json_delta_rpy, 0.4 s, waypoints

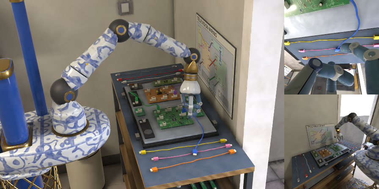R 573 -51 124, -16 -31 -94, 74 -66 9, 41, tips 0 29 102, 24 14 146, -25 14 147. Base. Camera 119 -1454 1053, 15 86 -49, 98 -21 -6

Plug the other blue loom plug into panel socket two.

{"arm": {"position": {"x": -4.5, "y": -46.5, "z": -5.8}, "rotation": {"roll": -7.3, "pitch": -12.2, "yaw": -29.8}, "thumb": {"thumb_x": 0.0, "thumb_y": -0.1, "thumb_z": 0.1}, "index": {"index_x": 0.0, "index_y": 0.1, "index_z": 0.9}, "middle": {"middle_x": -0.1, "middle_y": 0.1, "middle_z": -0.1}}, "base": {"forward": 0.0, "left": -0.3, "turn_left": 0.0}}
